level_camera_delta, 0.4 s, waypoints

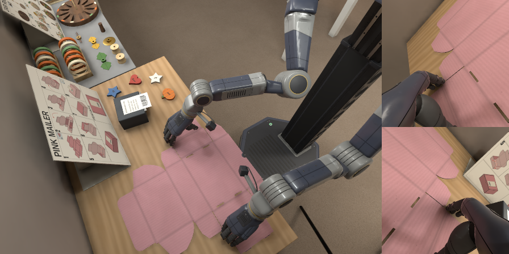R -69 810 413, 8 99 15, -86 14 -49, 96, tips 15 -12 123, 21 107 124, 5 107 125, -13 107 122, -28 104 102. L 120 810 89, 17 99 -1, 85 -14 51, 96, tips 15 12 123, 21 -106 124, 4 -108 125, -13 -107 122, -28 -104 102. Base. Camera 832, -4 87 48, 100 5 0

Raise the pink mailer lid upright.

R539505546502500497500t500500500i500499500m500494502r500500500 L539506545502500497500t500500500i501502501m501507502 B500500500
